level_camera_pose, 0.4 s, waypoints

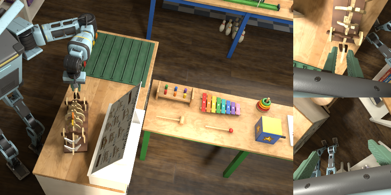R -614 1194 479, 0 100 0, -64 0 -77, 110. L -257 1336 994, 0 100 -1, -100 0 -1, 22. Base. Camera 1567, 8 81 58, 100 -9 0
R346798370500600500436500423110 L436834499500600499400500499022 B500500500

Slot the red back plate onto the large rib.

L435844534499600500400499506022
